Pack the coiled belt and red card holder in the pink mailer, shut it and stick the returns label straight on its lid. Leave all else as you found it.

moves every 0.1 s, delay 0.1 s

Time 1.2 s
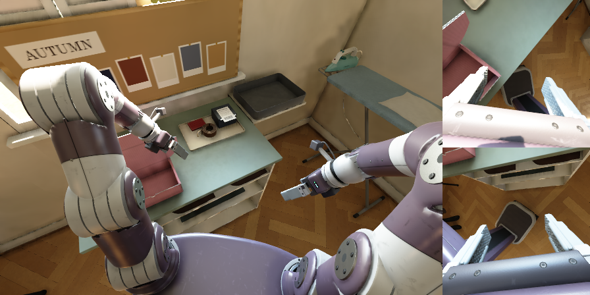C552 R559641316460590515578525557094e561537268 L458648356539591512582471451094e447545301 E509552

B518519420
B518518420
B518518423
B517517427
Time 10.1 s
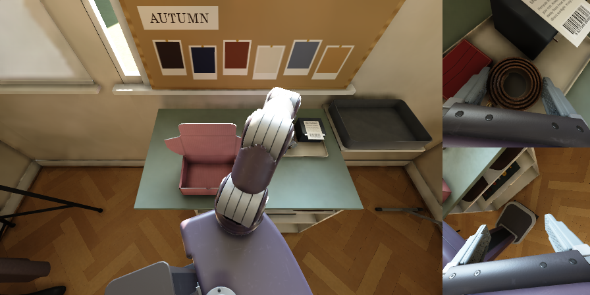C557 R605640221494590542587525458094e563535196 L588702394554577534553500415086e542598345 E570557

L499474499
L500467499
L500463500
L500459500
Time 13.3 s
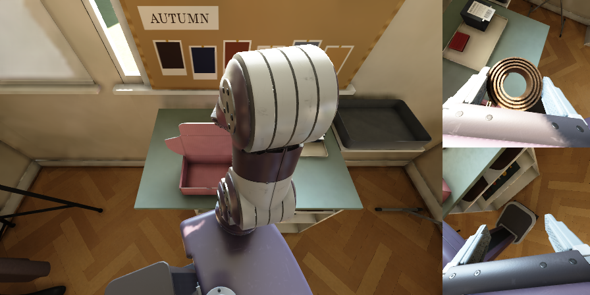C557 R605640221494590542587525458094e563535196 L539632334563577513520500402086e513534283 E570557

L458535494499504501500
L458535494499504501500
L458534494500504500500
L459534494500504500500
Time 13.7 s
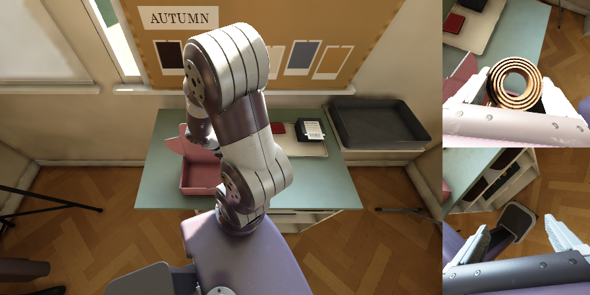C557 R605640221494590542587525458094e564535196 L521647332563577509514500401086e502539302 E570557

L459535494500504501500
L459535495500504501500
L459534496500504501500
L459532500500503501500
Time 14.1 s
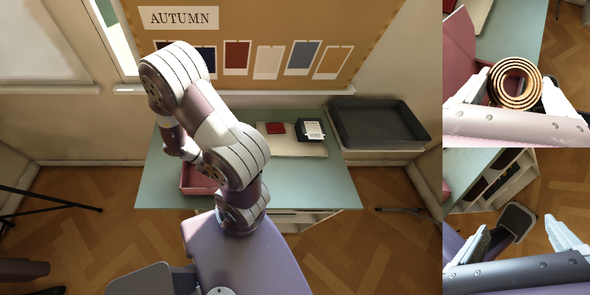C557 R605640221494590542587525458094e564535196 L503662330564576505508500400086e482551313 E570557

L461530506500503500500
L466526511500503500500
L471521514500503501500
L479514512500502501500
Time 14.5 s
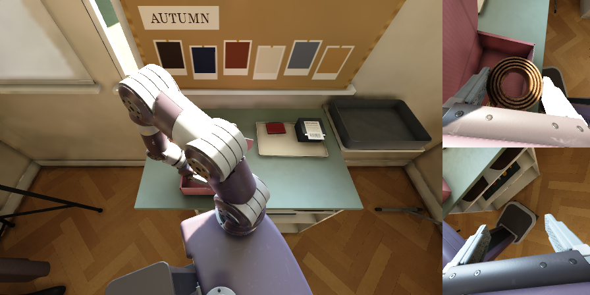C557 R605639221494590542587525458094e564535196 L487674333565576502503500400086e468564318 E570557

L488508509
L495503504
hold
L500499499
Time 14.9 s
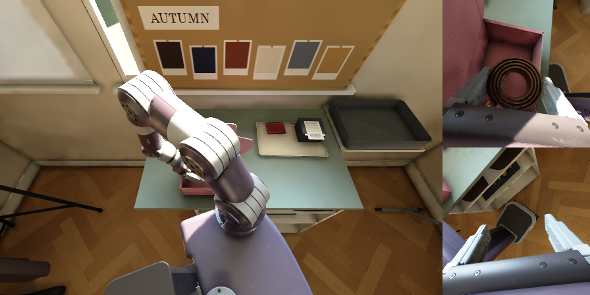C557 R605639221494590542587525458094e564535196 L482678336564577501502500400086e464569321 E570557

L500499500500501500500
hold
L501500500
L504502501
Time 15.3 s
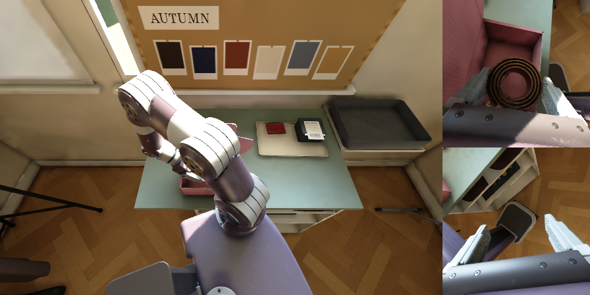C557 R605639221494590542587525458094e564535196 L482678336564577500501500400086e464569321 E570557

L507505502
L512510505
L516515507501499500500
L517520507
